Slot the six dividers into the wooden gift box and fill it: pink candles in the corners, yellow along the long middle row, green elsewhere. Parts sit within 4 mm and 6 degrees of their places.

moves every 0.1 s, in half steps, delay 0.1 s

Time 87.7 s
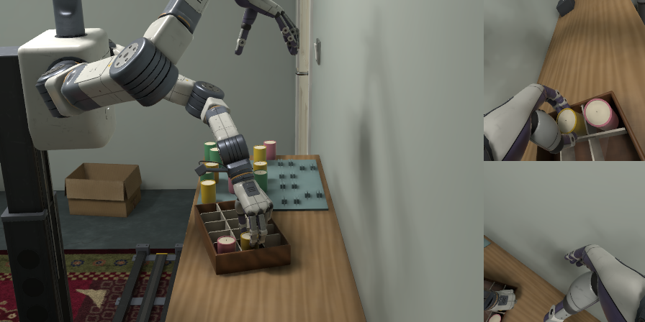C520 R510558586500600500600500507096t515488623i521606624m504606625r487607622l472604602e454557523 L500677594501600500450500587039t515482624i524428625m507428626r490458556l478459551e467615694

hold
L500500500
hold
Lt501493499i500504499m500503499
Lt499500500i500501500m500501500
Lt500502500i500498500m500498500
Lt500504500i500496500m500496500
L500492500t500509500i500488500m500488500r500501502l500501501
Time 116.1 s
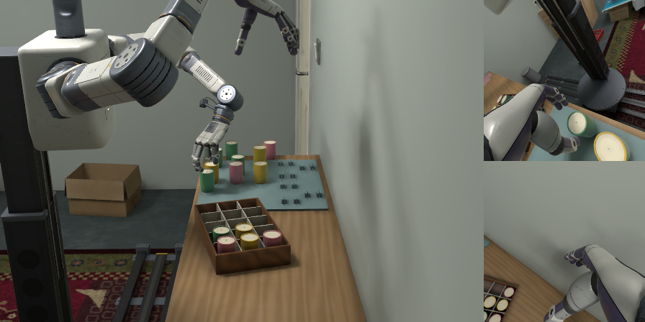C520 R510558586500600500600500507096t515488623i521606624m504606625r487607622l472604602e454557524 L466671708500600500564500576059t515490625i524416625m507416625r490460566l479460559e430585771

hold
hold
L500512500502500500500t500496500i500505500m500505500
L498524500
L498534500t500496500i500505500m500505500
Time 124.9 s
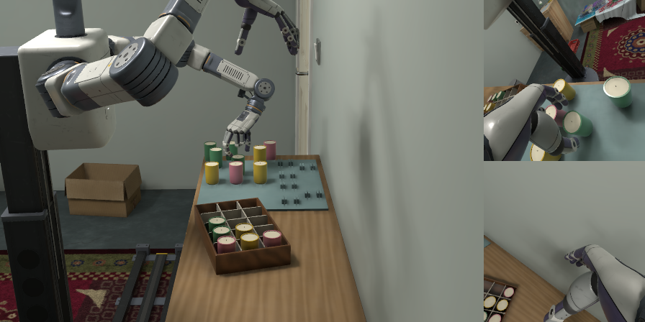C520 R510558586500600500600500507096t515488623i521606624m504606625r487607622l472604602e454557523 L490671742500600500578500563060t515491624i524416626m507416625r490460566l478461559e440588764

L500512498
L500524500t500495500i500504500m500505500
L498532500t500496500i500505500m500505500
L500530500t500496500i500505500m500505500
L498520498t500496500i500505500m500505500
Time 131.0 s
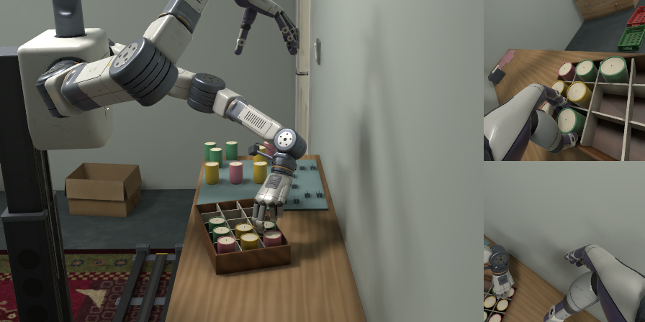C520 R510558586500600500600500507096t515488623i521606624m504606625r487607622l472604602e454557523 L511678611501600499550500587041t515483625i524426626m507427625r490458556l478458551e469606683

L502488500t500505500i501495500m500495500
L501470504t500509500i500490500m500488500r500500503l500502503
L500448526t500506500i500492500r500501504l500501503
L497438554i499495500m500494500r500502507l500501504
L498454589r500501504l501503504
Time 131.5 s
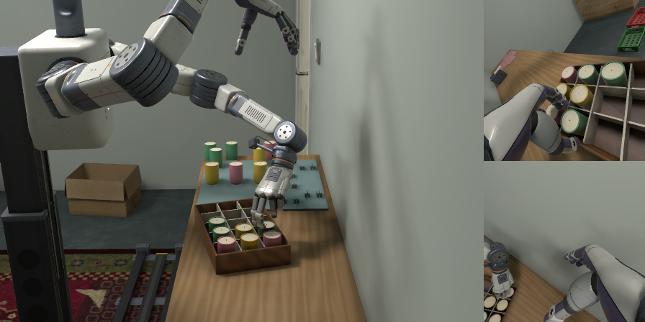C520 R510558586500600500600500507096t515488623i521606624m504606625r487607622l472604602e454557523 L511670615501600500550500587060t515491624i524416626m507415625r490459560l478459554e472602691

L496478611r500500504l501502504e502482614
L497496623r500500502e494488612
L496500625r500500502e487490607
L496502625r500500502l500500502e480494600
L496502625r500500502
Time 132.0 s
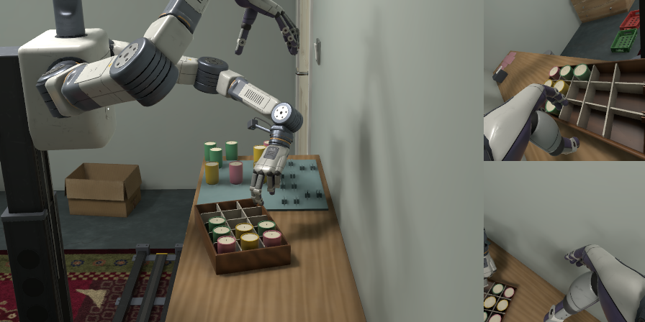C520 R510558586500600500600500507096t515488623i521606624m504606625r487607622l472604602e454557523 L510667642501600499550500587060t515491624i524416626m507416625r490459565l479461558e470599717

L496500625r500501501
L496500623502502502500
L496500625e468494574
L497502623e467488570
L496502625e465486567
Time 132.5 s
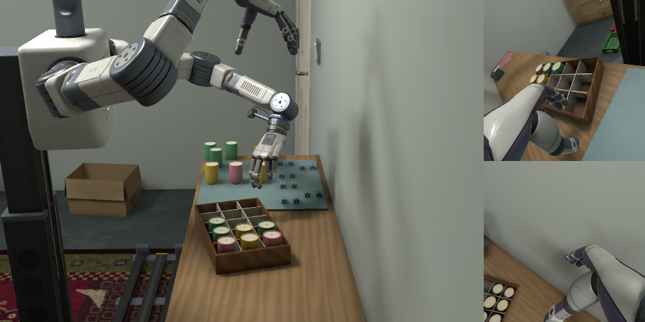C520 R510558586500600500600500507096t515488623i521606624m504606625r487607622l472604602e454557523 L509668672500600500551500586060t515491624i524416626m507416625r490460566l478461560e462598737

L496500623
L498500625500500500500
L496500623
L496502625e469492544
L496502623e470490538
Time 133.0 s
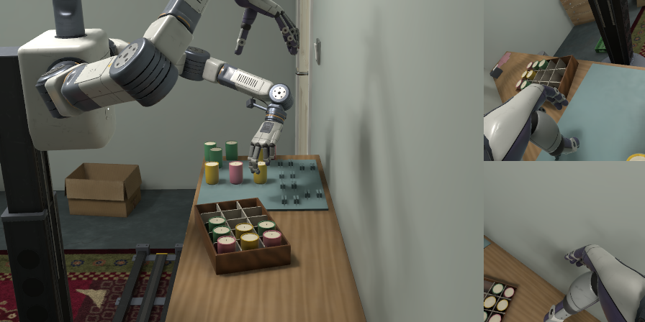C520 R510558586500600500600500507096t515488623i521606624m504606625r487607622l472604602e454557524 L509668701500600499551500586060t515491624i524416626m507416625r490460566l478461560e453597750

L497506619e477496529
L497512609e480502521
L499518585
L499518557
L500514528
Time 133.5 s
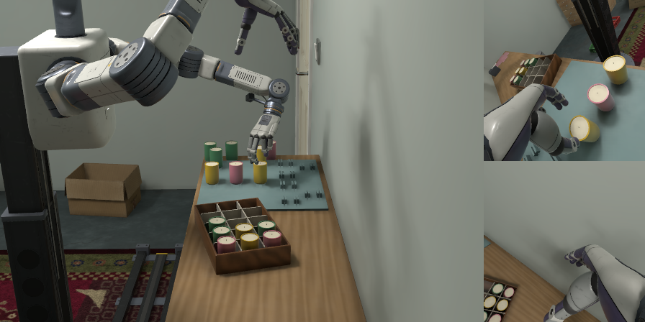C520 R510558586500600500600500507096t515488623i521606624m504606625r487607622l472604602e454557523 L508670723500600499551501586060t515491624i524416626m507416625r490460566l478461560e449597754

hold
hold
hold
hold
L500512498t500495500i500505500m500505500
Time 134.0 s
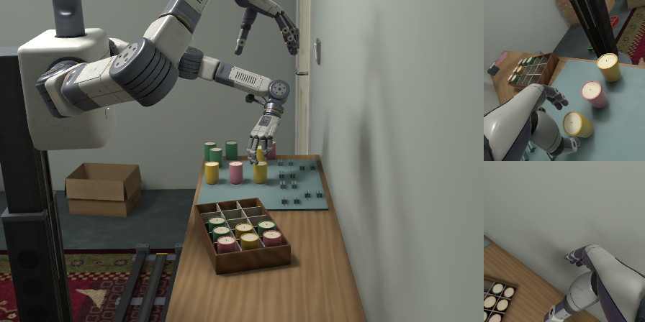C520 R510558586500600500600500507096t515488623i521606624m504606625r487607622l472604602e454557523 L508671725500600500551500586060t515491624i524416626m507416625r490460566l478461560e449597754

L500524498500502500500
L500534498t500495500m500505500
L502532500t500496500i500505500m500505500
L502522500t500496500i500505500m500505500
Lt500496500i500505500m500505500
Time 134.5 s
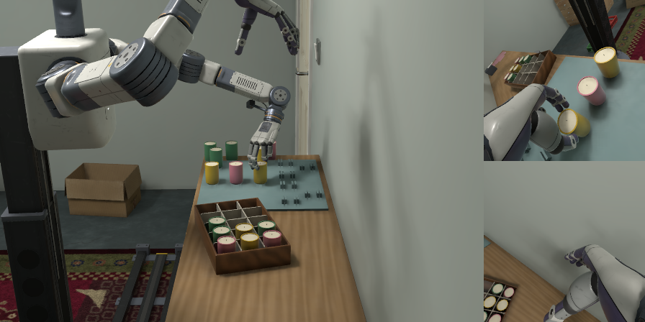C520 R510558586500600500600500507096t515488623i521606624m504606625r487607622l472604602e454557523 L508677725500600500551500586046t515484624i524424626m507423625r490460566l478461560e450601752

Lt500496500i500506500m500505500
Lt500501500i500506500m500505500
Li500501500m500505500
L500498500t500496499i500502499m500501499
L500486502t501489499i500503499m500501499r500499498l501499498
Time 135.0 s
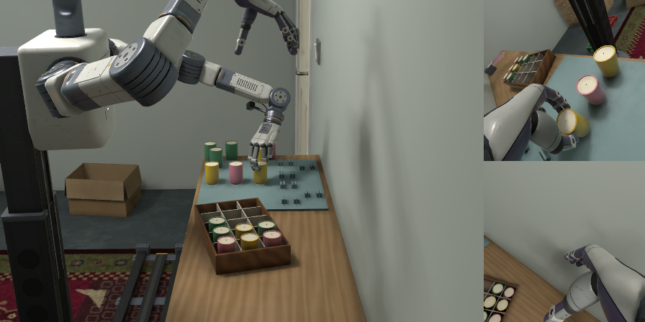C520 R510558586500600500600500507096t515488623i521606624m504606625r487607622l472604602e454557523 L508677724500600500551500586042t515485625i524427626m507429626r490460566l478461560e450601752

L500468500t501484498i499506499m500503499r500500497
L499434492m499505499l501500497e495462519
L496412477t501486498i499508499m499507498r500500497l501500497
L492408450r500500497
L486426421i499509498r500500497l500500498
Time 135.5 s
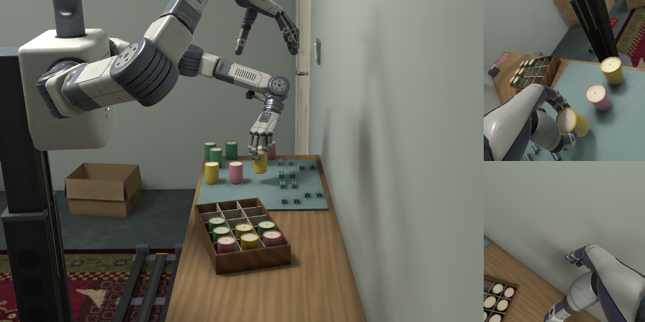C520 R510558586500600500600500507096t515488623i521606624m504606625r487607622l472604602e454557524 L508663721500600500551500586039t515482625i524427626m506428625r490460562l479461556e448594756

L484454398r500500497l500500498
L484478386e512492488
L483492380r500499497l500499498e524494477
L481498379
L479500379
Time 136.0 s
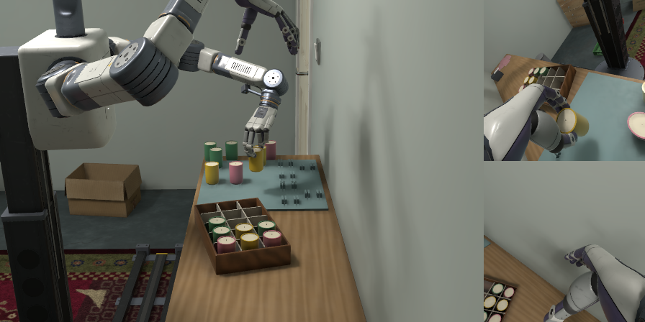C520 R510558586500600500600500507096t515488623i521606624m504606625r487607622l472604602e454557524 L504657695500600500551500586039t515482625i524428625m506428625r490459558l479460553e452591753

L481500379r499499499l500499498
L481498381e536506455
L481500381e536504451
L481498381t500486498r500499499l500499499e537502447
L481500381500498500500e538504441
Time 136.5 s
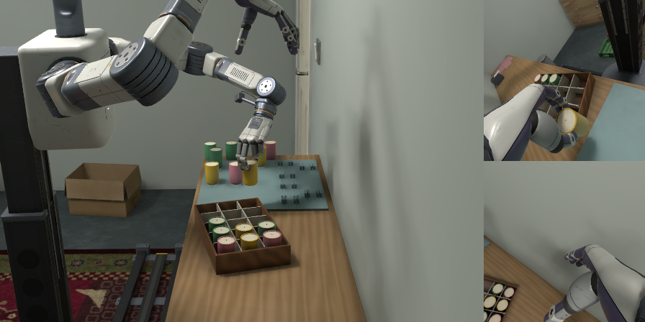C520 R510558586500600500600500507096t515488623i521606624m504606625r487607622l472604602e454557523 L499657667500600500551500586039t515482625i524428625m506428625r490458557l478459551e460593742

L482498382e539500435
L482498382e538502429
L482500382e537504423
L482500386e530504426
L481504390e526508423
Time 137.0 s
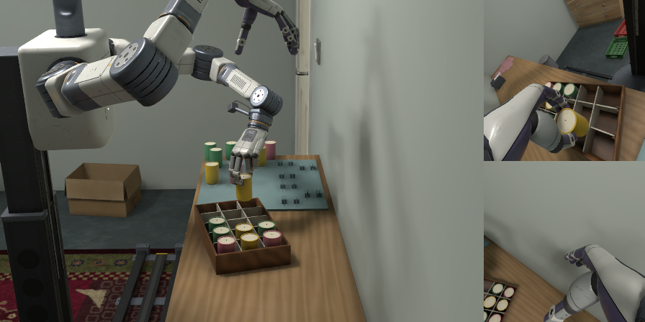C520 R510558586500600500600500507096t515488623i521606624m504606625r487607622l472604602e454557524 L495658639500600501551500586039t514482625i524428625m506428625r490458556l478458551e468594726

L484504396e522506425
L487506419
L490504446
L494502473
hold
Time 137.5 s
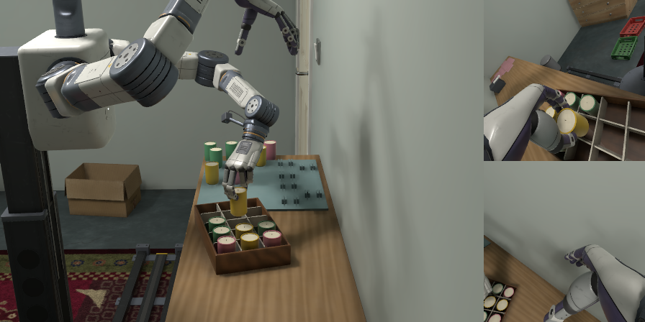C520 R510558586500600500600500507096t515488623i521606624m504606625r487607622l472604602e454557524 L492659622500600501551500586039t514482625i524428625m506428625r490458556l478458551e472595712

L500500500t502486498m501506499r500499500
hold
hold
L500510500
L500522500
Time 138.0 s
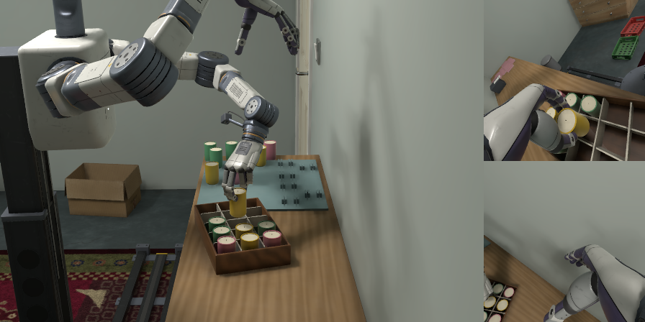C520 R510558586500600500600500507096t515488623i521606624m504606625r487607622l472604602e454557524 L492659622500600500551500586039t515482625i524428625m507428626r490457556l478458551e472595712

L500546500
L502562500
L502574500e492536489
L502572500e492534487
L500558500e494528489
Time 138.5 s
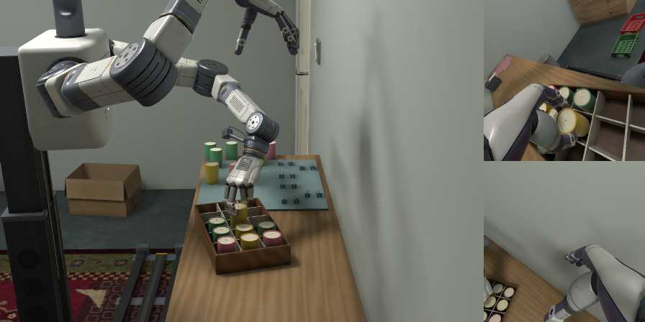C520 R510558586500600500600500507096t515488623i521606624m504606625r487607622l472604602e454557523 L492673622500600500550500586039t515482625i524428625m507428626r490457556l478458551e470603710

L500540500e493522495
L500520502500498498500e496512501
L500506500e498502502
Le500500502
Lt502485497m499506498
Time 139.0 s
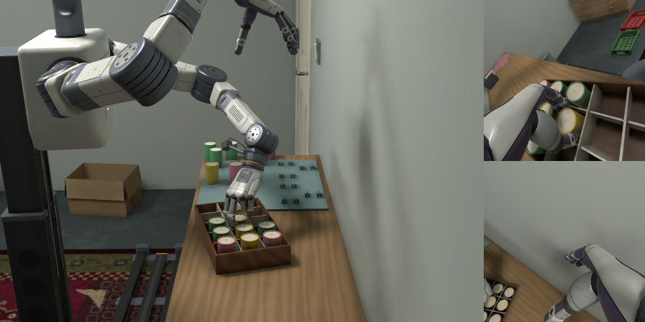C520 R510558586500600500600500507096t515488623i521606624m504606625r487607622l472604602e454557523 L492678622501600500550500587039t515482625i524428625m507428626r490457556l478458551e470606709

hold
Lt501493499i499504499m500503499
L500502500500502500500t500500501i500501500m501500500
Lt500502500i500498500m501498500
Lt500504500i500496500m500496500
L502494502t500509499i500489500m500488500r500501502l500501501
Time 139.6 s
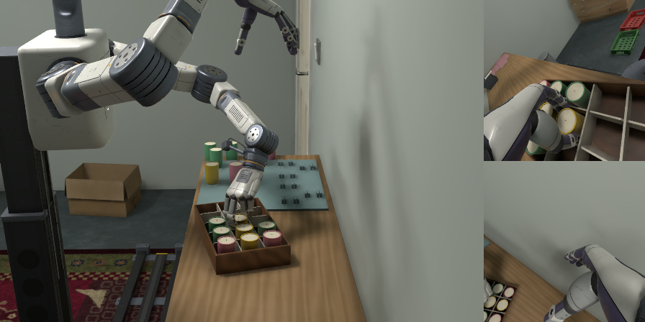C520 R510558586500600500600500507096t515488623i521606624m504606625r487607622l472604602e454557524 L492678622501600500551499586043t515484625i524427625m507427625r490457556l478458551e470606709

L500476500i500487500m499488500r500500504l501503503
L498456514i500486500m499489500r500501504l500501504
L494440539t500501500i500496500m500497500r500502507l501502504e500460553
L488446577500502500500t500498500i500501500m500501500l501501506e491460582
L483468605500504502500i500503500e478470598
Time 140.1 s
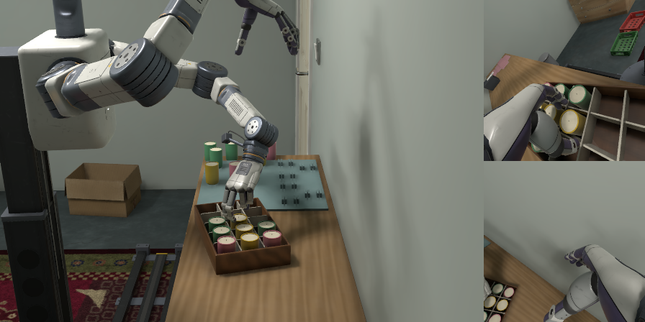C520 R510558586500600500600500507096t515488623i521606624m504606625r487607622l472604602e454557523 L492670626501600500551499586064t515492624i524413625m506414625r490459562l478460555e470600717

L480490622500504502500r500500502l500500503
L481500629500504502500i500501500
L479500628500504500500i500501500r500500501l500500501e449492603
L478500626500506500500e446490595
L480500626500506500500e443486588
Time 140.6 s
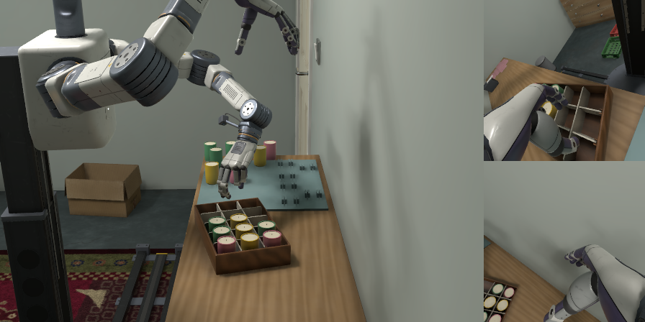C520 R510558586500600500600500507096t515488623i521606624m504606625r487607622l472604602e454557523 L487668655501600500553500585060t515490624i524416625m506416625r490460566l479461559e459597741

L480502626502506502500e440488582
L480502626502504502500e437490575
L480500626502506502500e434484572
L480500626e433484566
L480500626500506500500e434486558
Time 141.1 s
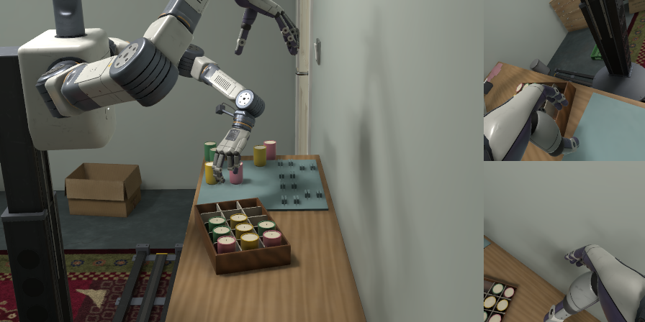C520 R510558586500600500600500507096t515488623i521606624m504606625r487607622l472604602e454557523 L482668684500600500557500582060t515490624i524416625m506416625r490460566l479461560e444594759

L480502626e433486554
L480500626500506500500
L479500628
L480500626502506502500
L480502626
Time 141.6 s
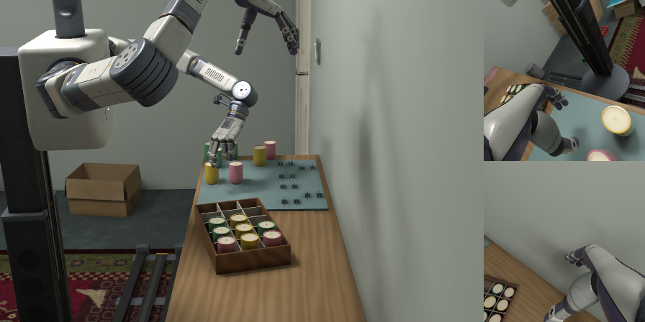C520 R510558586500600500600500507096t515488623i521606624m504606625r487607622l472604602e454557524 L478667714501600499560500580060t515490624i524416625m506416625r490460566l479461560e429592771

L480502626502506500500e451484525
L480502626e456484521
L480502624500506500500e463486516
L481506620
L482512615502506500500
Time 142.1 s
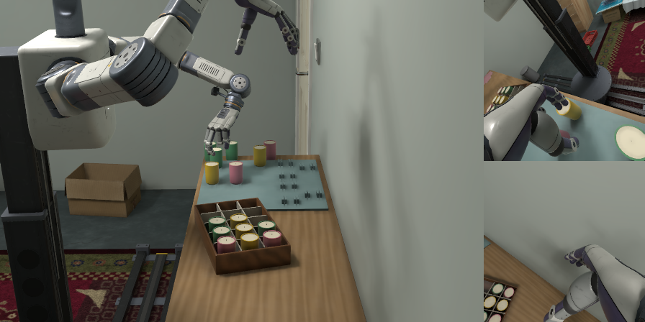C520 R510558586500600500600500507096t515488623i521606624m504606625r487607622l472604602e454557523 L473668744501600499563501577059t515490624i524416625m506416625r490460566l479461560e418589775

L484516599
L488518575
L493512543
L497508520
hold
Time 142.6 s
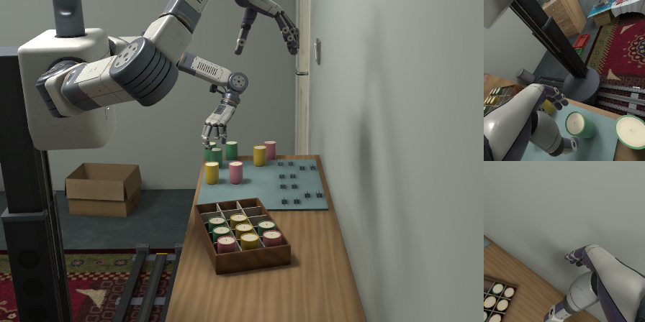C520 R510558586500600500600500507096t515488623i521606624m504606625r487607622l472604602e454557523 L470671762500600500565500576059t515490624i524416625m506416625r490460566l479461560e416590776

hold
hold
L500512498500502500500t500495500i500505500m500505500
L500524498
L500534498t500495500i500505500m500505500
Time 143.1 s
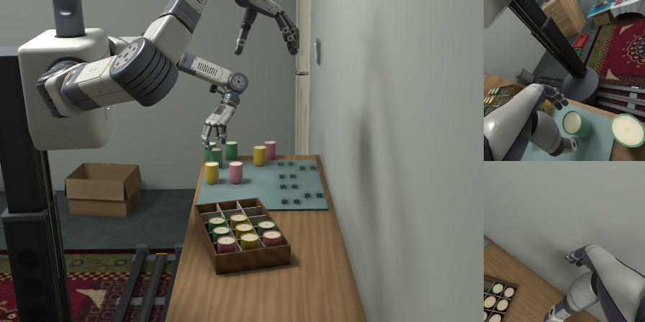C520 R510558586500600500600500507096t515488623i521606624m504606625r487607622l472604602e454557523 L470672762500600500565500576055t515488624i524418625m506418625r490460566l479461560e417591776

L500532500500500502500t500496500i500505500m500505500
L500522500t500496500i500505500m500505500
Lt500496500i500505500m500505500
Lt500496500i500505500m500505500
Lt500501500i500505500m500505500
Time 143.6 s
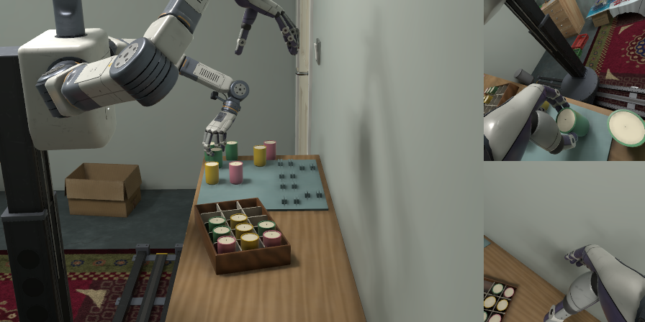C520 R510558586500600500600500507096t515488623i521606624m504606625r487607622l472604602e454557523 L470678762499600500566501575043t515483624i524425625m506426625r490460566l479461560e419592775

L500500500t501500500i500501500m500501500
L500498500t501494499i500502499m500502499l500500499
L502484500t501488498i499503499m500503498r500500497l500500498
L502464498t501485498i499506499m500505498l501500497
L501432492t500487498r500500497e484470510
